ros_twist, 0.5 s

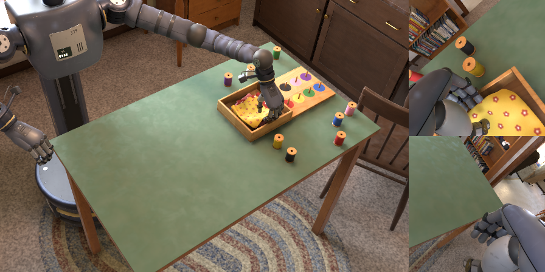R 472 -275 172, 7 5 -100, 81 57 9, 29, tips 15 25 124, 21 69 125, 4 69 125, -13 70 121, -27 72 110. L 667 496 76, -18 -1 -98, -98 0 18, 24, tips 15 -27 124, 21 -66 125, 4 -66 125, -12 -67 122, -28 -69 109. Base. Camera 1472 -431 1310, -51 41 -75, 59 81 4

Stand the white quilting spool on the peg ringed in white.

right_twist: {linear: {x: 0.000, y: 0.000, z: 0.000}, angular: {x: 0.00, y: 0.00, z: 0.00}}
right_gripper: {position: 0.029}
right_thumb: {thumb_x: 0.000, thumb_y: 0.000, thumb_z: 0.000}
right_index: {index_x: 0.000, index_y: 0.000, index_z: 0.000}
right_middle: {middle_x: 0.000, middle_y: 0.000, middle_z: 0.000}
right_ring: {ring_x: 0.000, ring_y: 0.000, ring_z: 0.000}
right_little: {little_x: 0.000, little_y: 0.000, little_z: 0.000}
left_twist: {linear: {x: 0.016, y: 0.021, z: 0.056}, angular: {x: 0.01, y: -0.23, z: 0.00}}
left_gripper: {position: 0.024}
left_thumb: {thumb_x: 0.000, thumb_y: 0.000, thumb_z: 0.000}
left_index: {index_x: 0.000, index_y: 0.000, index_z: 0.000}
left_middle: {middle_x: 0.000, middle_y: 0.000, middle_z: 0.000}
left_ring: {ring_x: 0.000, ring_y: 0.000, ring_z: 0.000}
left_little: {little_x: 0.000, little_y: 0.000, little_z: 0.000}
cmd_vel: {linear: {x: 0.000, y: 0.000}, angular: {z: 0.000}}
